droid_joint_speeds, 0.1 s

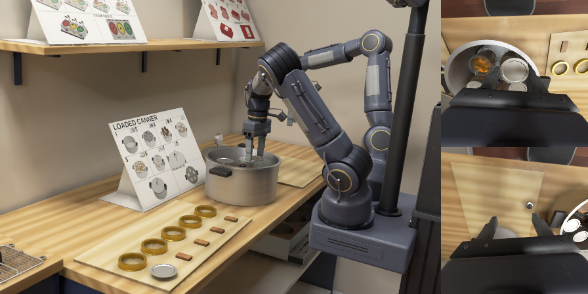R joints -15 14 -29 92 -14 72 -18, 431 -339 232, 0 0 -100, -17 99 0, 76. L joints -4 35 37 100 -38 70 51, 413 36 174, -1 0 -100, 11 99 0, 63. Torso joints 537. Base. Camera -241 1505 613, 46 -85 -25, -87 -49 7

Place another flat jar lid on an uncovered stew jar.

[0.00, 0.00, 0.00, 0.01, 0.00, 0.00, 0.00, 0.31, -0.44, 0.47, -0.01, -0.45, -0.09, 0.13, 0.19, 0.53, 0.001, 0.000, 0.000, 0.00]
